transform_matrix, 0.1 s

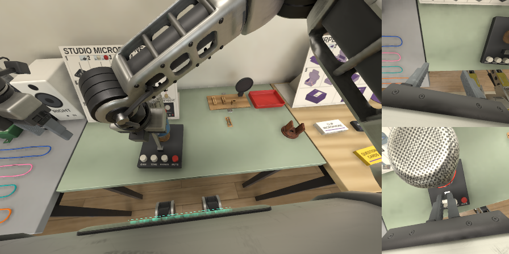R 331 83 154, 33 -3 -94, -11 -99 0, 11. L 330 340 191, 0 0 -100, -26 -97 0, 76. Base. Head -6 55. Camera 112 -8 475, 57 -6 -82, -10 -99 0
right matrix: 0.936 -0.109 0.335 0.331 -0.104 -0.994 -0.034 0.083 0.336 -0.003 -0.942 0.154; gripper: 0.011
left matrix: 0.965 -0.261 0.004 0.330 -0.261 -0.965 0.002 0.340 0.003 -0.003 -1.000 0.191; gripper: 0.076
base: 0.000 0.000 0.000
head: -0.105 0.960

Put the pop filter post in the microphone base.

right matrix: 0.936 -0.109 0.335 0.331 -0.103 -0.994 -0.034 0.083 0.337 -0.003 -0.942 0.149; gripper: 0.000
